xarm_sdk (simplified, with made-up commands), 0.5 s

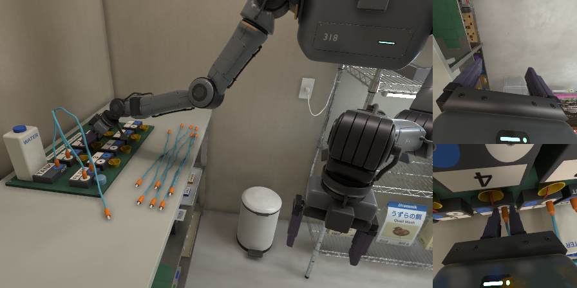R 165 -890 62, 28 -68 -68, 93 37 1, 22. L 534 -31 226, 0 0 -100, 0 100 0, 94. Base. Camera 905 -124 590, -84 -25 -48, -32 95 6
right.set_servo_cartesian([164.9, -889.9, 61.8, 178.9, 47.1, 111.0])
right.set_gripper_position(196)
left.set_servo_cartesian([534.4, -30.6, 225.8, 180.0, 0.0, 180.0])
left.set_gripper_position(850)
base.move(0.0, 0.0, 0.0)

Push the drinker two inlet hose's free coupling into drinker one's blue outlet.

right.set_servo_cartesian([143.4, -837.4, 114.8, 178.9, 47.1, 110.9])
left.set_servo_cartesian([534.4, -30.6, 225.5, 180.0, 0.0, 180.0])
base.move(0.1, 0.0, 0.0)
